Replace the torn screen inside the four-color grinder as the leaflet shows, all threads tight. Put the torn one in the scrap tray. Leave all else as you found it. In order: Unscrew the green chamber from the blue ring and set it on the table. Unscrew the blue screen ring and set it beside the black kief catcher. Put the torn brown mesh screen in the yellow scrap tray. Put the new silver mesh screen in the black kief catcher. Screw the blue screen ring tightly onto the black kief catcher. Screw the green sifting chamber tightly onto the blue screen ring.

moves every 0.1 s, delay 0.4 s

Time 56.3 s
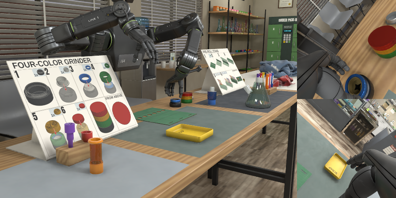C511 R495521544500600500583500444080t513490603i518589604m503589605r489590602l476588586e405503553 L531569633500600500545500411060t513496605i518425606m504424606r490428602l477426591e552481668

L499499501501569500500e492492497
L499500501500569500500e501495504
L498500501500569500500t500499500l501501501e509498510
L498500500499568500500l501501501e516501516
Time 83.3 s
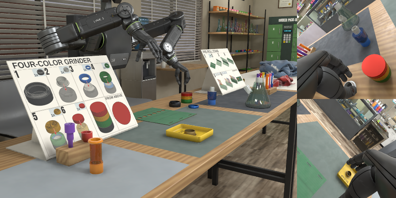C511 R499521560500600500591500458080t513490603i518589604m503589605r489590602l476588586e407503554 L542559671501600500401501510018t513475604i518445606m503445605r490445603l477444592e540475734

L514512515500495500500t500510500i500491500m500491500r500491500l500491500
L525520524500492500500t500514500i500486500m500486500r500487500l500488500
L530527529500490500500t500517500i500484500m500484500r500485500l500484499
L526530525500490500500t500514500i500487500m500487500r500487500l500487499
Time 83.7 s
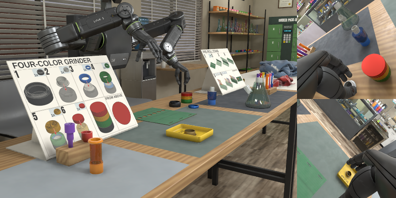C511 R498522559500600500591500458080t513490603i518589604m503589605r489590602l476588586e407503554 L542559671500600500400500510018t513476604i518445606m503445605r490445603l477443592e540475735

L516530517500491499500r500491499
L507521509
Lt500501500
hold
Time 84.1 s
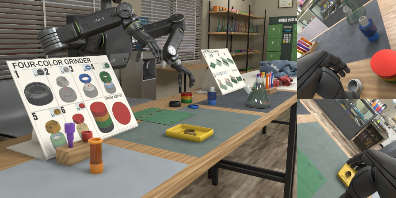C511 R498521560500600500591500458080t513490603i518589604m503589605r489590602l476588586e407503554 L550567679499600500400499500051t512492605i518428606m503428606r490429603l477426592e540481741

hold
hold
L500507501t500494500i500504500m500505500r500506500l500505501
L501514501t500488500i500509500m500511500r500512500l500511501
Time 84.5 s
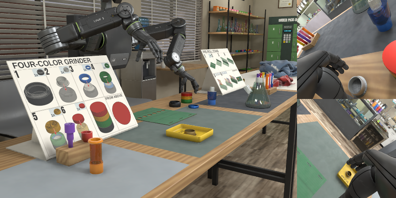C511 R499522559500600500591500458080t513490603i518589604m503589605r489590602l476588586e407503554 L553573682500600500400500494062t512498604i518424606m503424606r489423602l477423591e541485741

L501518501t500488500i500510500m500512500r500513500l500511500
L500516501t500489500i500510500m500512500r500512500
L499510501t500490500i500512500m500512500r500512500l499507499
Lt500491500m500506500r500505500l499504500
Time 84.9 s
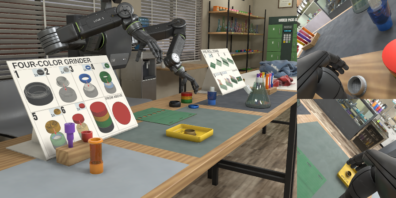C511 R498521560500600500591500458080t513490603i518589604m503589605r489590602l476588586e407503554 L553575682500600500400500494052t512492605i518428606m503429606r490429602l477430593e542486740

Lt500501499i500503499m500502499r500505500l500505500
Lt501495499i500504499m500503499r500503500l500505500
Lt501490497i500506498m500505498
Lt501485497i499507498
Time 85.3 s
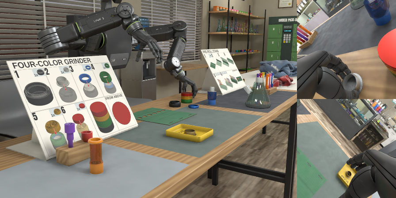C511 R499521560500600500591500458080t513490603i518589604m503589605r489590602l476588586e407503554 L554579682501600500400501494032t512483605i518439606m503439606r489443602l477440592e543489739

hold
Lt501488498m501505499r500501500
Lt501491499i500506499
L500500501
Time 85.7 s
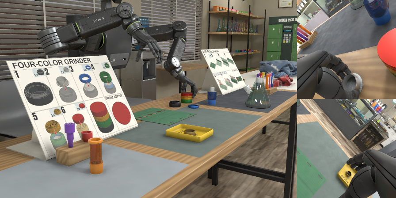C511 R498521560500600500591500458080t513490603i518589604m503589605r489590602l476588586e407503554 L553579682500600500400500494031t512483604i518440605m503440606r490447602l477445592e543489739

hold
Lm500504499
L499497501
L499492500e499492500
L498481499500503500500e496484503
L494469496500506500500
L485459488500509500500
L473454479500511500500t500489498
L461461468500513500500t500487498i499506499m500505499
